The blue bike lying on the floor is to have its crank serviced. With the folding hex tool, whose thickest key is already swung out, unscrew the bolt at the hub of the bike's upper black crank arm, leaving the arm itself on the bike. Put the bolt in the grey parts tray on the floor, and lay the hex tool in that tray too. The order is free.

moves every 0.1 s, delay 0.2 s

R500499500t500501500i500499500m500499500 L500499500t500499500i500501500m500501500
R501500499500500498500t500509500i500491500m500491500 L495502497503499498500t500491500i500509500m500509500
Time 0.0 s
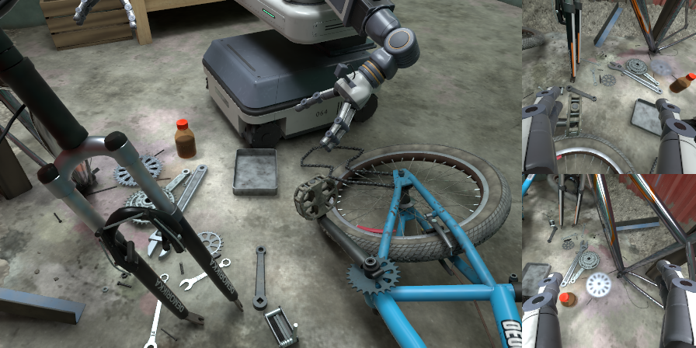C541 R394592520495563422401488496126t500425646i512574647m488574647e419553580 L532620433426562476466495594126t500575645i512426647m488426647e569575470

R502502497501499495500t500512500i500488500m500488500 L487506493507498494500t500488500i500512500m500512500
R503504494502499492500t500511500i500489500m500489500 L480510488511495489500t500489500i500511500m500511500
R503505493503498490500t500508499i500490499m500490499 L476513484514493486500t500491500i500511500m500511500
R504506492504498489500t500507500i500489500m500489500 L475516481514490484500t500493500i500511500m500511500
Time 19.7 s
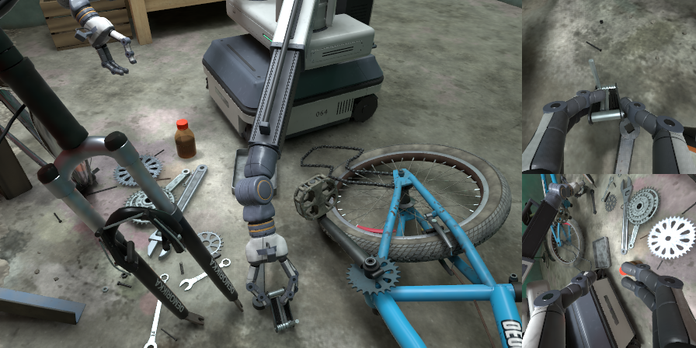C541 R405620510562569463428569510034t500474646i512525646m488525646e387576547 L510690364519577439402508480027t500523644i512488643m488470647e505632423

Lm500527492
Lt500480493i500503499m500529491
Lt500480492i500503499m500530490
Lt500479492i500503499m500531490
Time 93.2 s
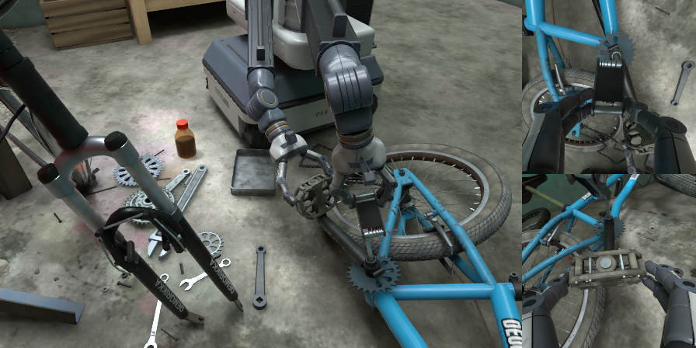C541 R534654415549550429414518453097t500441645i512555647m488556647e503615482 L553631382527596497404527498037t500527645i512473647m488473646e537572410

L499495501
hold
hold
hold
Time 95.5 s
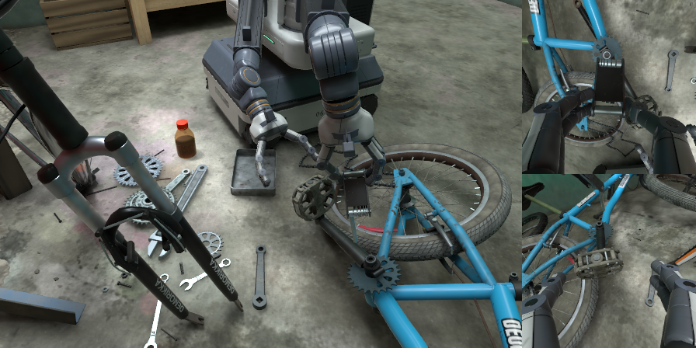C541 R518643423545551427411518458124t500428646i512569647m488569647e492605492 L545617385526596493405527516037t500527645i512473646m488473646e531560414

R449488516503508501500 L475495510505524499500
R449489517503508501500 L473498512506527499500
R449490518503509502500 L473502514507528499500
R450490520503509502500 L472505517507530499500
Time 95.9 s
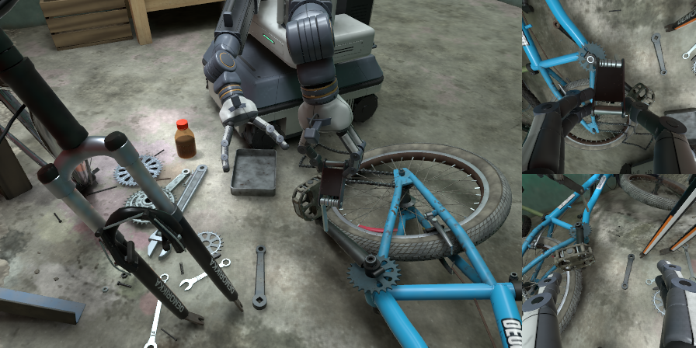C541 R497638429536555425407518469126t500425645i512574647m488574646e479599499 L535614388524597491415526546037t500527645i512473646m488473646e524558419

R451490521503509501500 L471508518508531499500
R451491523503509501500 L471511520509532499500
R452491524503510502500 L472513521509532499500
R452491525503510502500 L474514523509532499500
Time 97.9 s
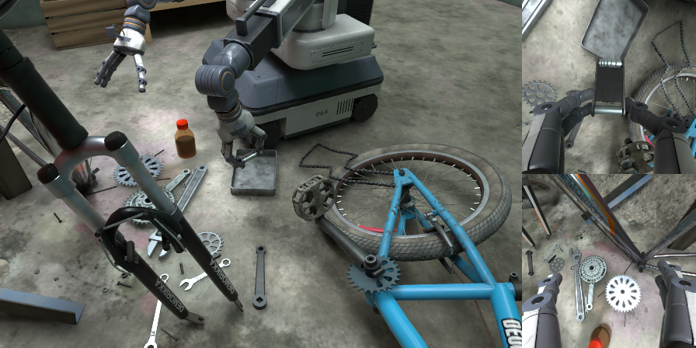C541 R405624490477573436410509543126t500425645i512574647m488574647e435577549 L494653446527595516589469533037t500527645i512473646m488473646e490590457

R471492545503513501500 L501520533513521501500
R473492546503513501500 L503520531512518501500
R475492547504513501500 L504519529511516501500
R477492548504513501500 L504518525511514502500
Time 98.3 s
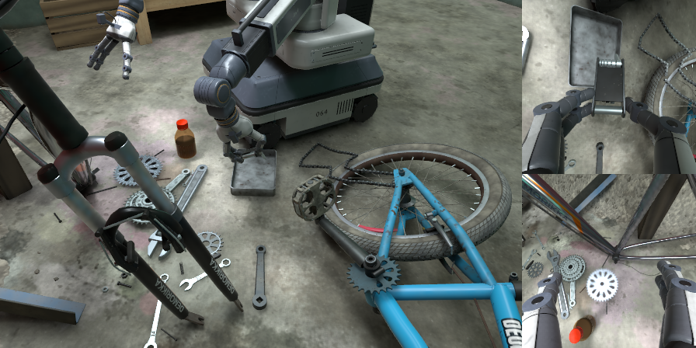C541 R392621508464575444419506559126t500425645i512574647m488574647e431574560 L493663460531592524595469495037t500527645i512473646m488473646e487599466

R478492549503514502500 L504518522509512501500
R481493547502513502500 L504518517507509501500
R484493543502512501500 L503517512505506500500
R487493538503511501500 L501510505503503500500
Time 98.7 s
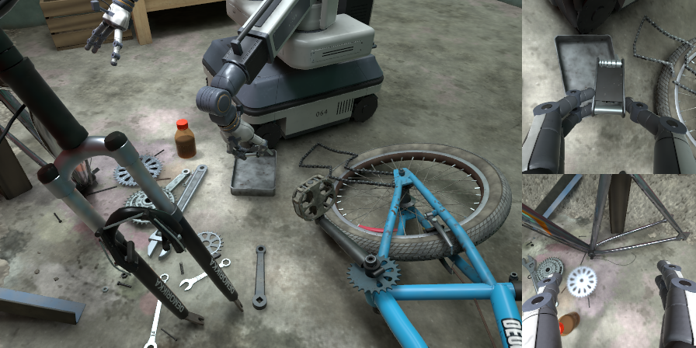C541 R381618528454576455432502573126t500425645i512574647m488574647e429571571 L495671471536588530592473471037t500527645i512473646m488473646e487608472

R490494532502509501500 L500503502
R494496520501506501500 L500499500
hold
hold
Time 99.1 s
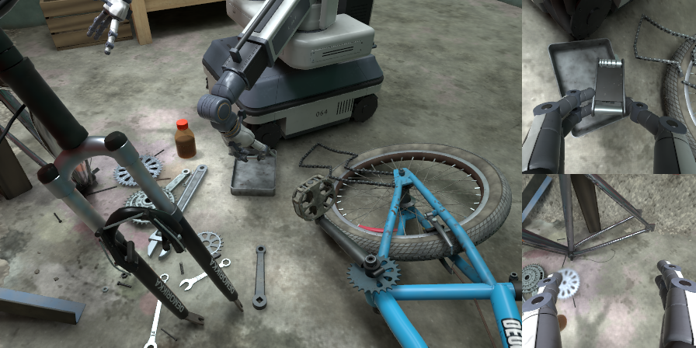C541 R375616544447577464443499582126t500425645i512574647m488574647e429569580 L496676474537587532590475465037t500527645i512473646m488473646e487612473

hold
R500499500
hold
R500500501
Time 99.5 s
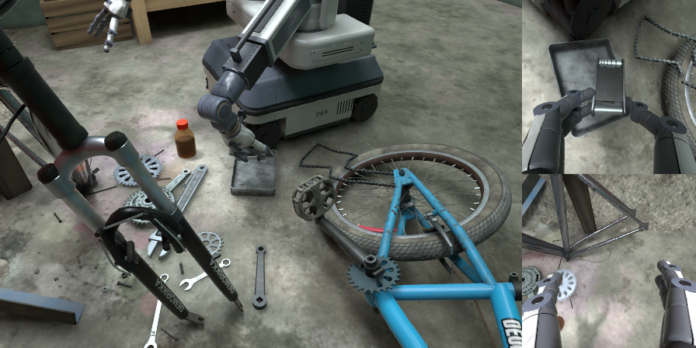C541 R375616546445577466445499584126t500425645i512574647m488574647e429569581 L496676474537587532590475465037t500527645i512473646m488473646e487612473

hold
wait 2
L499502502499499500500
L498505504498498501500
L497508505497497501500
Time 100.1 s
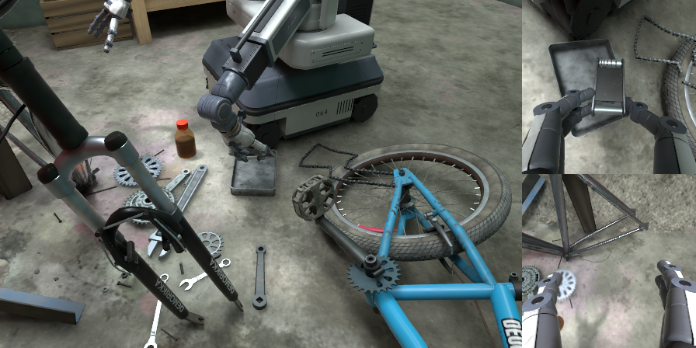C541 R375616547445577466445499584126t500425645i512574647m488574647e429570581 L496676474537587532590475465037t500527645i512473646m488473646e487612473

L497510505497497501500
L498511504498498501500
L498511502
L499512500
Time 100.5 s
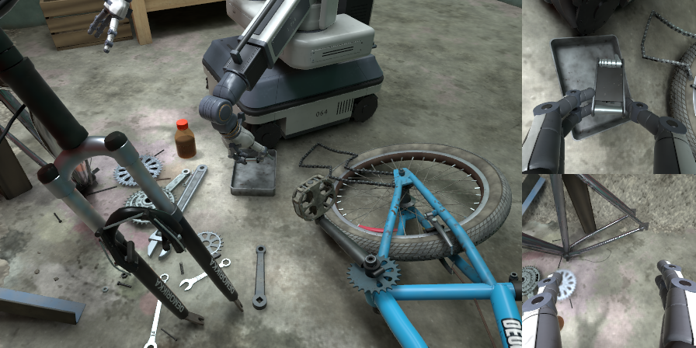C541 R375616547445577466445499584126t500425645i512574647m488574647e429570581 L495680476535589530592474469037t500527645i512473646m488473646e487614476

L499511498
L499509494
L499507491
L500507490
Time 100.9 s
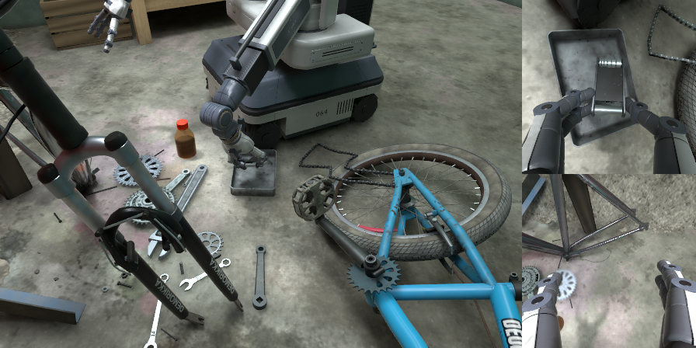C541 R375616547445577466445499584126t500425645i512574647m488574647e429570581 L494686476534589530592475470037t500527645i512473646m488473646e487618476

L500508490
L501509491
L501510493499500500500
L501510494
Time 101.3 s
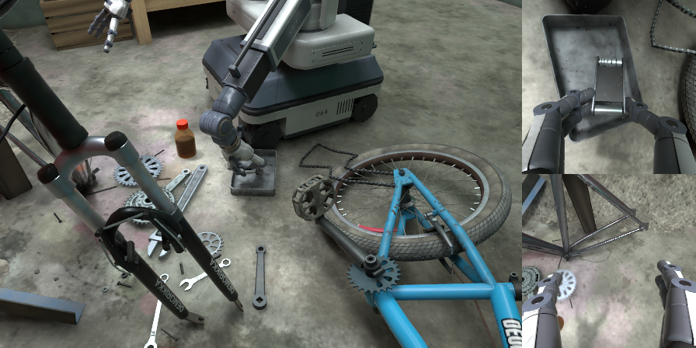C541 R375616547445577466445499584126t500425645i512574647m488574647e429570581 L494689472535589530592475470036t500527645i512473646m488473646e486622472

L501510494
L502509495
L502508497
L502506497
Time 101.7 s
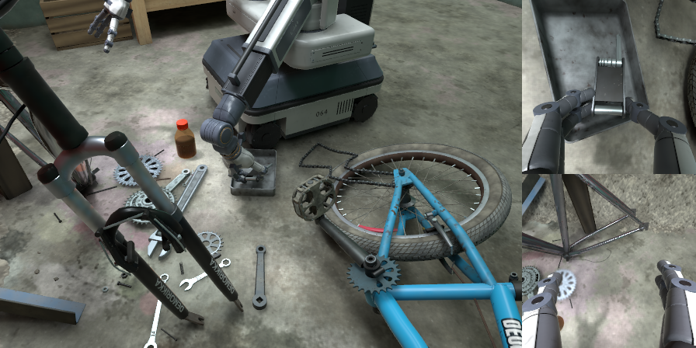C541 R375616547445577466445499584126t500425645i512574647m488574647e429570581 L495694469535589530592474470036t500527645i512473646m488473646e486626469

L502504497
L502501498
hold
hold
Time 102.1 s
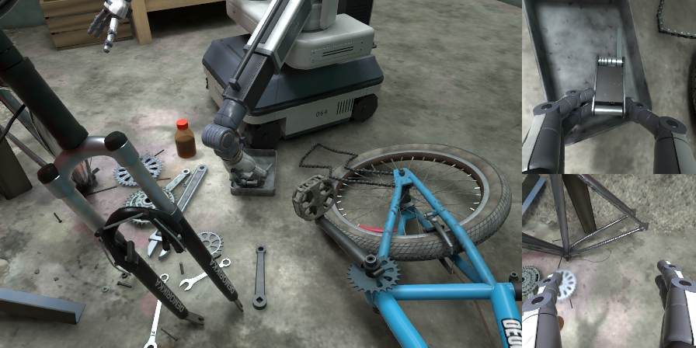C541 R375616547445577466445499584126t500425645i512574647m488574647e429570581 L496696468535589530592474470036t500527645i512473646m488473646e487629468

hold
L500500499
L500502499
L500503499
L499503499
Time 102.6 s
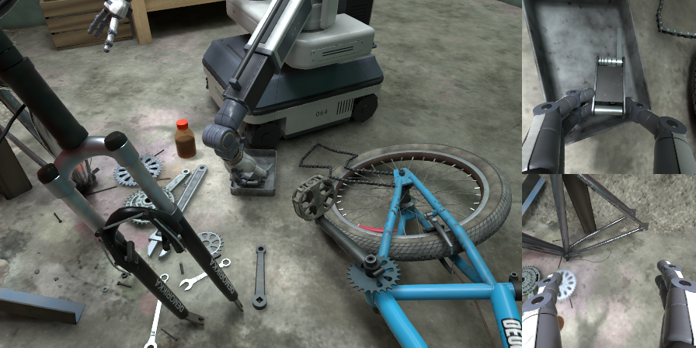C541 R375616547445576466445499584126t500425645i512574647m488574647e429570581 L496696468534589530592474470036t500527645i512473646m488473646e487629468

L499503499
L499504499
hold
hold
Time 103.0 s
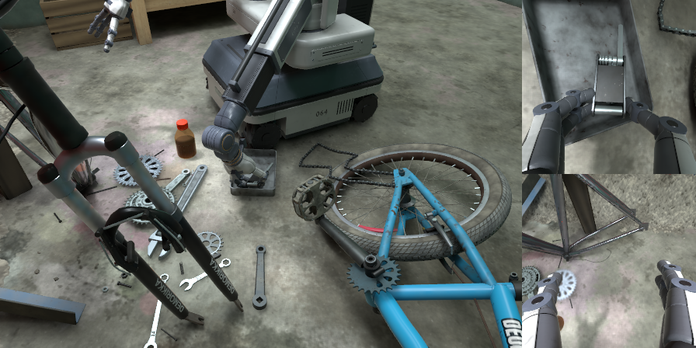C541 R375616547445576466445499584126t500425645i512574647m488574647e429570581 L496697468535589530592474470036t500527645i512474646m488473646e487630467

L500502500499500501500
hold
hold
hold
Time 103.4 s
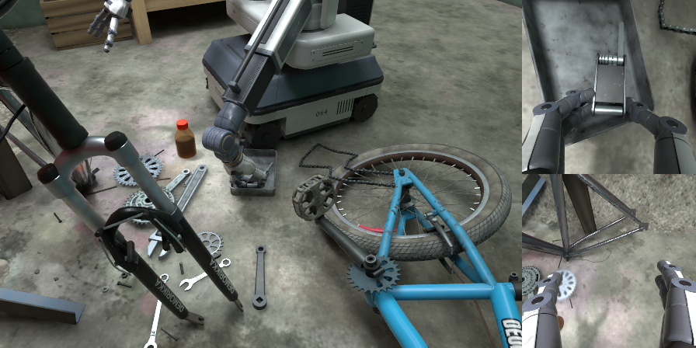C541 R375616547445576466445499584126t500425645i512574647m488574647e429570581 L496698468534589530592475469036t500527645i512474646m488473646e487630467

L500500500500500500500
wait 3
L500500500500500500500
hold
hold
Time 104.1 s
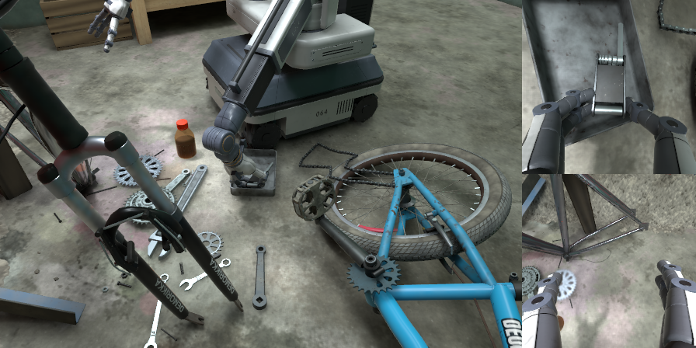C541 R375616547445576466445499584126t500425645i512574647m488574647e429570581 L496698468534589530592475469036t500527645i512474646m488473646e487630467

hold
Lt500477492i500520494m500520494
Lt500493499i500506499m500506499
Lt500501500i500499500m500499500
Lt500502500i500498500m500498500
Lt500502499i500497500m500497500
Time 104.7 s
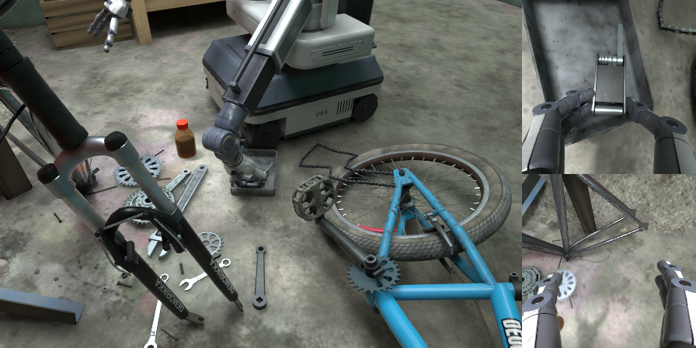C541 R375616547445576466445499584126t500425645i512574647m488574647e429570581 L496698468534589531592475469037t500528645i512473646m488473646e487630467

hold
Lm500498500
Lm500498500
L500498500m500498500
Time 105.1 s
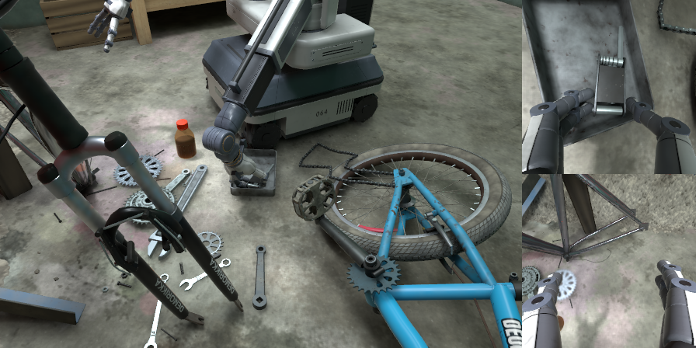C541 R375616547445576466445499584126t500425645i512574647m488574647e429570581 L496698468534589530592475469044t500531645i512471646m488471646e487630467

L499492499499499500500m500497500
L498483498t500501500i500499500m500498500
L498471496499500500500t500501500
L498461493498500501500t500502501i500498501
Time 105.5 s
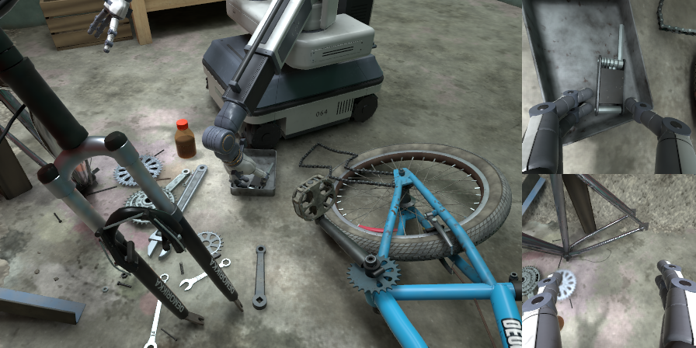C541 R375616547445577466445499584126t500425645i512574647m488574647e429570581 L496697467534589530592475470044t500531644i512470646m488469646e487629467

L497451485497500502500
L497446477495499502500t500496501i500504501m500504501
L498446468493499503500m500504500
L500449461491499504500i500505500m500505500
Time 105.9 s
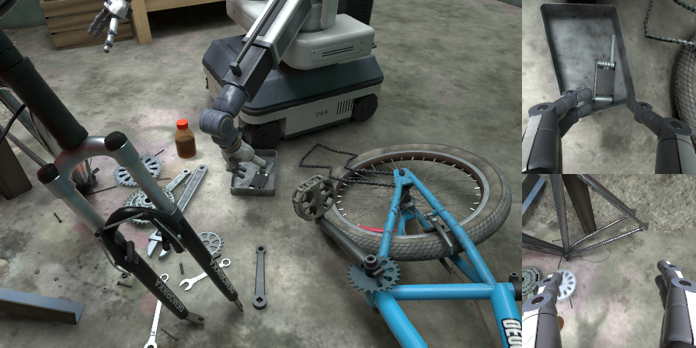C541 R375616547445577466445498584126t500425645i512574647m488574647e429570581 L494682464533590528592476471048t500533645i512468646m488468646e487616466

L502453455490498505500t500496499i500503499
L505456452489498505500t500489497i500509498m500509498
L509460449489498505500t500496499i500503499m500503499
L513463447489498504500t500502501i500499501m500500501
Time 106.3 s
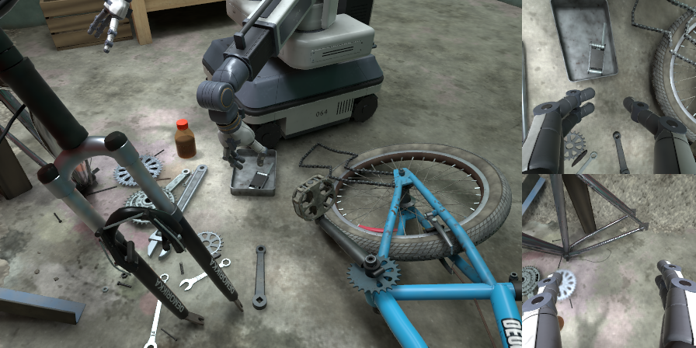C541 R375616547445577466445499584126t500425645i512574647m488574647e429570581 L494661449527595517594478475038t500528645i512473647m488472646e490597459

L517466447489498503500i500496501m500497501
L520468447488498502500
L524471448489497502500
L528474448490497501500
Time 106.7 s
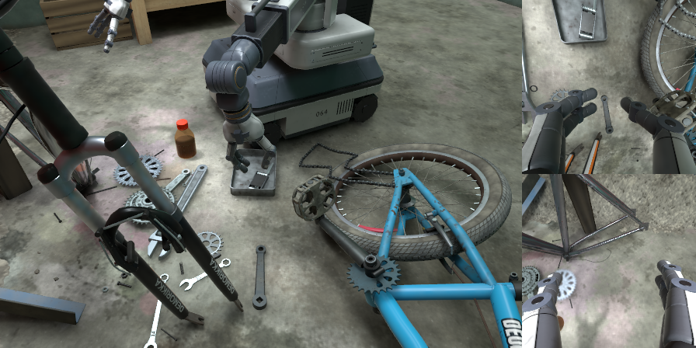C541 R375616547445577466445499584126t500425645i512574647m488574647e429570581 L499646427521598504596480481034t500526645i512475647m488475646e496583448

L533477449490497500500
L537480450491498499500
L541484452492498499500
L544488454493497498500
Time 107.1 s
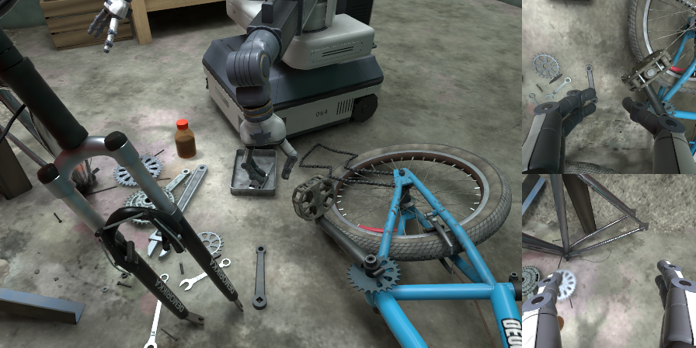C541 R375616547445577466445499584126t500425645i512574647m488574647e429570581 L510635405519598490597480488036t500527645i512474647m488474646e506574435

L548495457494497497500
L550502460496497497500
L551512465497497497500
L549519469498498497500
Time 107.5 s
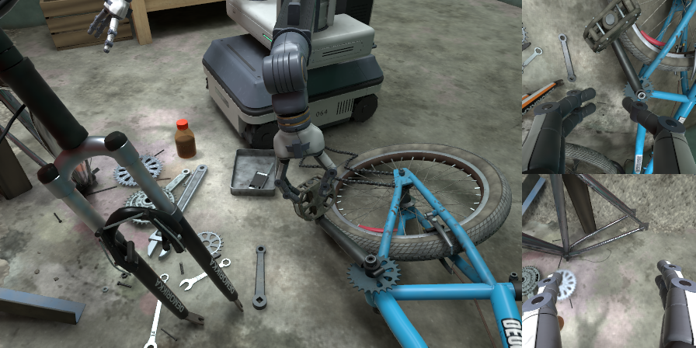C541 R375616547445577466445499584126t500425645i512574647m488574647e429570581 L528630385522596482597477494036t500527645i512474647m488474646e519571421

L543526477500498497500
L534529484
L523528490500499499500
L514524495
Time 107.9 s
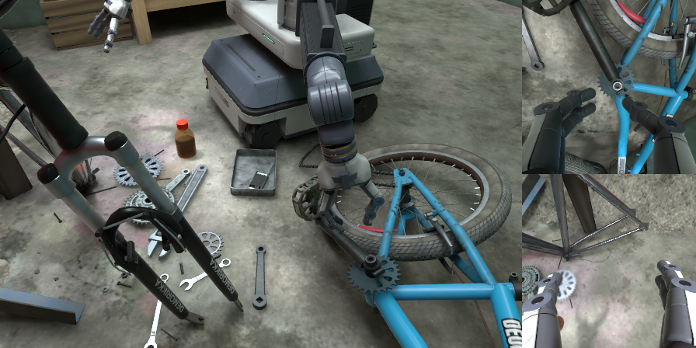C541 R375616547445577466445499584126t500425645i512574647m488574647e429570581 L548638372526595481596473498036t500527646i512474647m488474646e534578409

L507513498
hold
hold
L500499500t500499500i500501500
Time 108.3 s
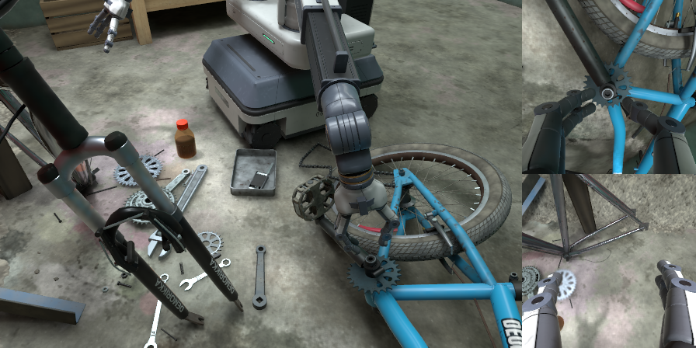C541 R375616547445577466445498584126t500425645i512574647m488574647e429570581 L555648369527595482596472499036t500527646i512474647m488474646e539587406

L501505498t500498500i500502500m500501500
L502511496t500493498i500505499m500505499
L503515495501500500500t500498500i500502500m500502500
L503515495t500493498i500505499m500505499
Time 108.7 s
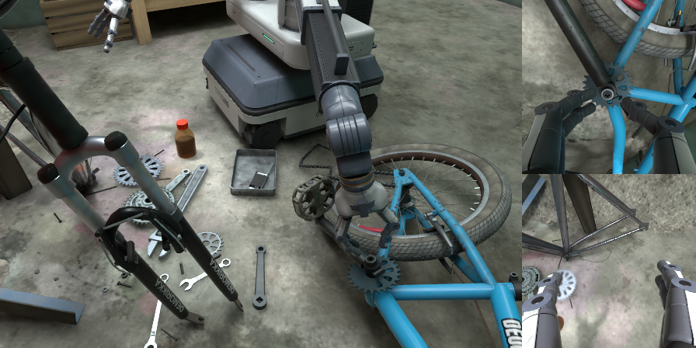C541 R375616547445577466445498584126t500425645i512574647m488574647e429570581 L555650369527595482596472499034t500526645i512475647m488474646e540588405

L503512496t500502501i500499501m500499501
L502508497500501500500
L502504499t500504501
Li500499500m500499500
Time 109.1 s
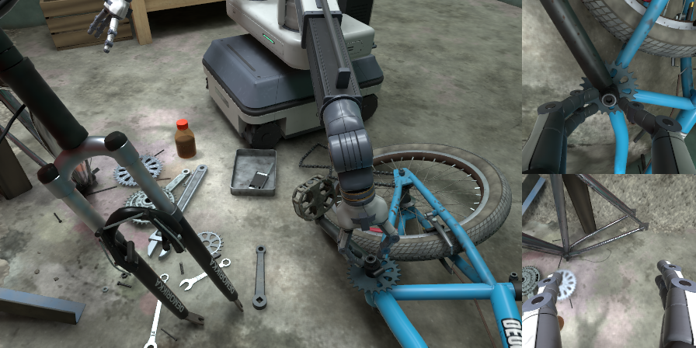C541 R375616547445577466445498584126t500425645i512574647m488574647e429570581 L556655367527595483596472498027t500522645i512478646m488477646e541593403

hold
Lt500496500i500505500m500505500
Lt500488500i500512500m500512500
Lt500497499i500503499m500503499
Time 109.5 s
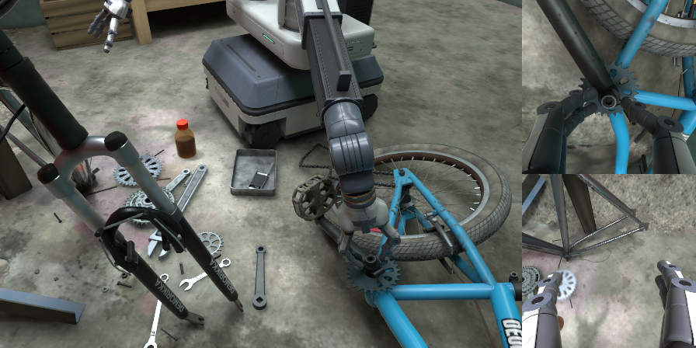C541 R375616547445577466445498584126t500425645i512574647m488574647e429570581 L557656367527595483596472497032t500525645i512476647m488476647e541594402

Lt500498500i500503500m500503500
Lt500499500i500502500m500501500
Lt500492499i500506499m500506499
Lt500488496i500510497m500510497
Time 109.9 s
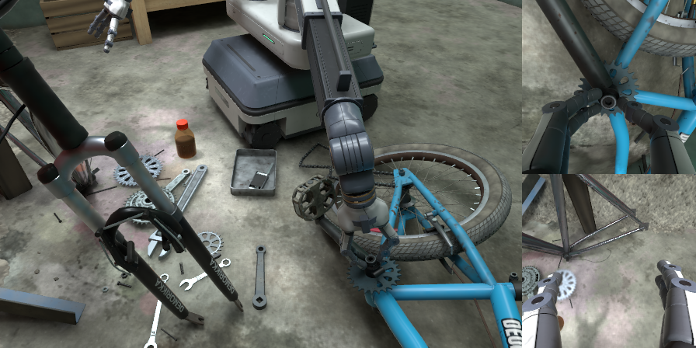C541 R375616547445577466445498584126t500425645i512574647m488574647e429570581 L557656367527595483596472497020t500520645i512482647m488482646e541594403

Lt500486494i500510496m500510496
hold
Lt500487495i500510497m500509497
hold
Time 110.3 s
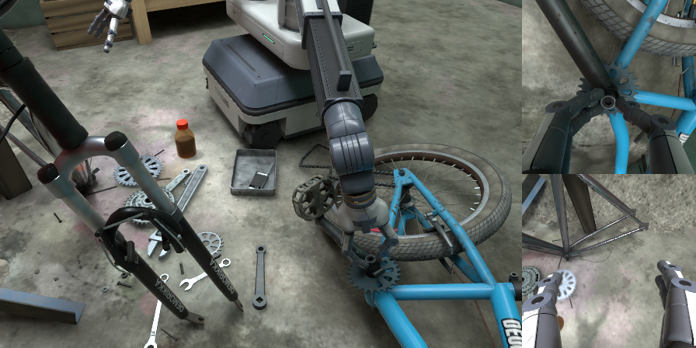C541 R375616547445577466445498584126t500425645i512574647m488574647e429570581 L557656367527595483596472497014t500517645i512486646m488486646e541594402

hold
L499497500
L498496501
L498494501
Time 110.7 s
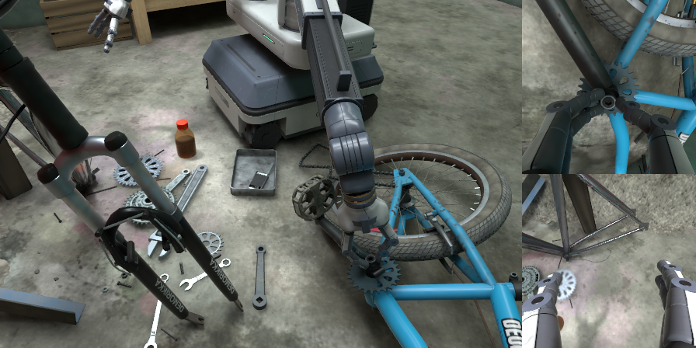C541 R375616547445577466445498584126t500425645i512574647m488574647e429570581 L557656367527595483596472497014t500517645i512486647m488486646e541594402

L498493501
L498491501
L497490502
L498489502
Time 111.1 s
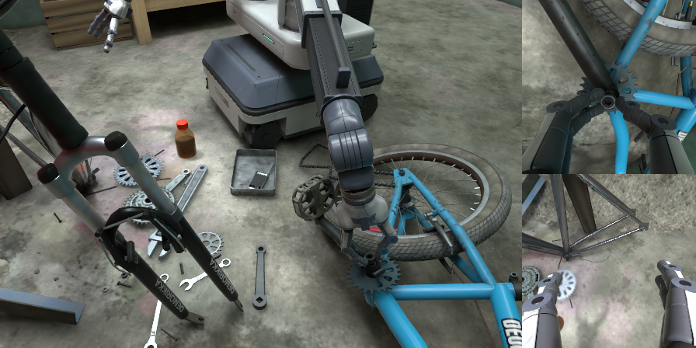C541 R375616547445577466445498584126t500425645i512574647m488574647e429570581 L556654367527595483596472497014t500517645i512486647m488486646e541593403

L498490502
L499493501
hold
hold
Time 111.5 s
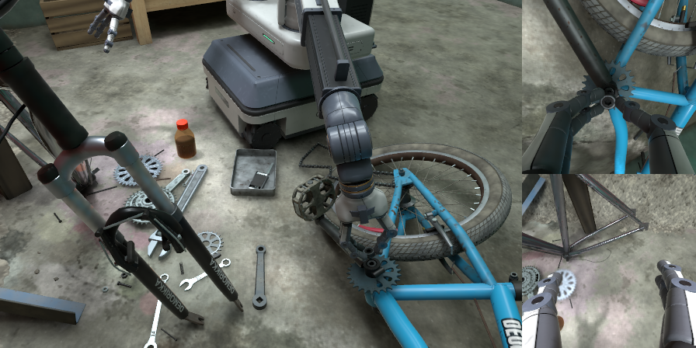C541 R375616547445577466445498584126t500425645i512574647m488574647e429570581 L555651368527595482596472497014t500517645i512486647m488486646e540590404

hold
L496491501
L491484503500501499500
L483478506500503499500
L477477508500505499500
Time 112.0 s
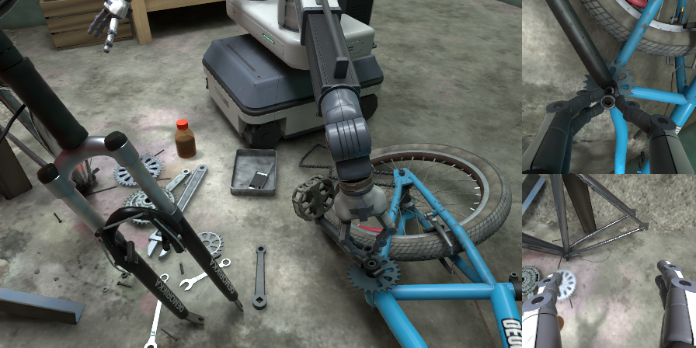C541 R375616547445577466445498584126t500425645i512574647m488574647e429570581 L554649368527595483596472497014t500517645i512486647m488486646e539588404

L469477512501508499500
L461479516502510499500
L454482521503512499500
L450487527505514498500
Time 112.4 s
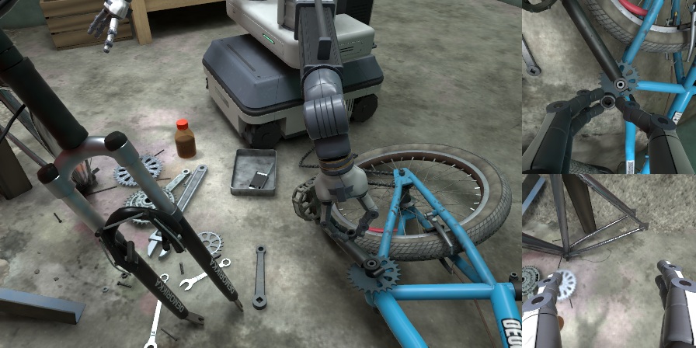C541 R375616547445577466445498584126t500425645i512574647m488574647e429570581 L543640372527594481595471489014t500517645i512486647m488486646e531581408

L449491532506516498500i500511495m500508497
L449495535506516498500
L451499539507516498500
L453503541508516497500
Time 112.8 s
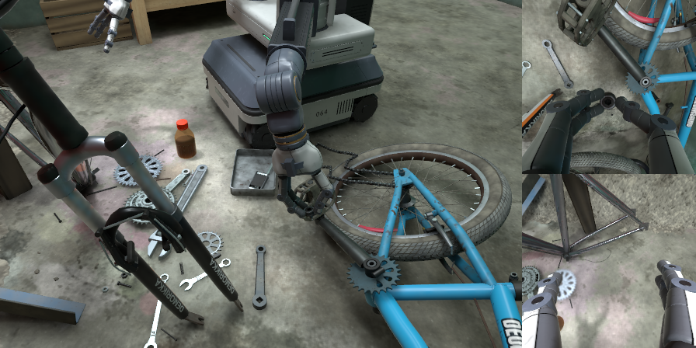C541 R375616547445577466445498584126t500425645i512574647m488574647e429570581 L523636384525595482590470467014t500517645i512486647m488486646e515577418

L456506544509517497500
L459509546509517497500
L463511549509517496500
L466512550510517496500
